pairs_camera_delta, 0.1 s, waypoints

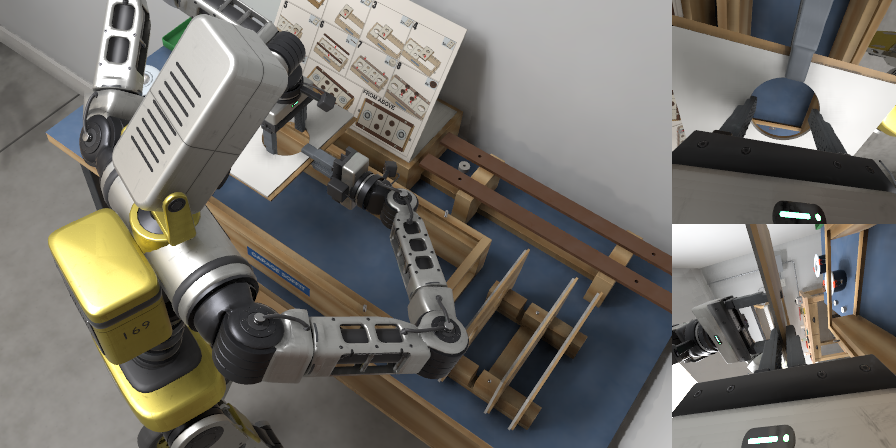R -50 -132 1475, -79 -51 34, -3 58 81, 9. L -95 -165 1490, -2 59 81, -61 63 -48, 73. Base. Camera 2208, 3 -58 -81

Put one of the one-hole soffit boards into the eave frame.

R: position x=+1 y=+0 z=-1 rotation rx=-0.4 ry=+0.4 rz=-0.5 grip=+22 | L: position x=+0 y=-1 z=-1 rotation rx=-0.1 ry=-0.4 rz=+0.0 grip=+4 | base forward=+0 left=+0 turn_left=+0.0
